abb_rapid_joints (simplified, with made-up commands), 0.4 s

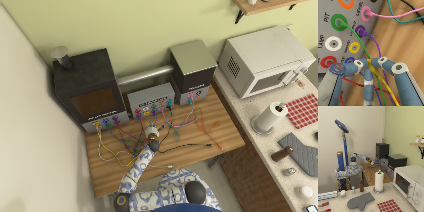R joints -84 91 -79 134 -43 -47 -56, 550 67 89, 74 -17 -65, -63 13 -76, 9, tips 0 -15 146, 12 2 146, -11 0 145. Torso joints 587. Base. Camera 9 180 1335, 47 -15 -87, -32 -95 -1
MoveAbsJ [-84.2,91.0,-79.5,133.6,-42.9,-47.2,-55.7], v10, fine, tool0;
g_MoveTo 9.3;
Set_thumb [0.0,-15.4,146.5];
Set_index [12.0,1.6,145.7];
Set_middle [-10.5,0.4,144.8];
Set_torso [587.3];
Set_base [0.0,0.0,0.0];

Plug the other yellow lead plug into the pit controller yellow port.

MoveAbsJ [-72.6,98.8,-80.0,124.6,-32.1,-60.8,-66.9], v200, fine, tool0;
g_MoveTo 0.5;
Set_thumb [0.0,-15.3,146.5];
Set_index [-4.5,-1.0,137.6];
Set_middle [5.0,-1.0,137.2];
